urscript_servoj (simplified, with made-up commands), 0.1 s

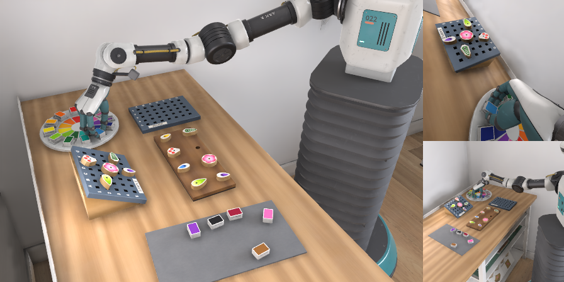R joints 57 46 37 47 -66 -36, 552 -645 33, 0 0 -100, 100 -4 0, 18, tips 15 30 124, 23 64 125, 6 63 125, -10 43 56, -22 42 51. Torso joints 274. Base. Camera 1245 121 703, -71 -39 -58, -49 87 1
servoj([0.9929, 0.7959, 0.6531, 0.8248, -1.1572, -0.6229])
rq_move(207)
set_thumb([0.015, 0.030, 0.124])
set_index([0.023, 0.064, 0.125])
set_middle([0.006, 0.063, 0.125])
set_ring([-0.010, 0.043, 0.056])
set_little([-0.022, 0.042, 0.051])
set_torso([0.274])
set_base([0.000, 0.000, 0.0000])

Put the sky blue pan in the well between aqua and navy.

servoj([0.9936, 0.7954, 0.6517, 0.8244, -1.1566, -0.6237])
rq_move(201)
set_thumb([0.015, 0.028, 0.124])
set_index([0.023, 0.067, 0.125])
set_middle([0.006, 0.065, 0.125])
set_little([-0.021, 0.042, 0.051])
set_base([0.000, 0.000, -0.0002])
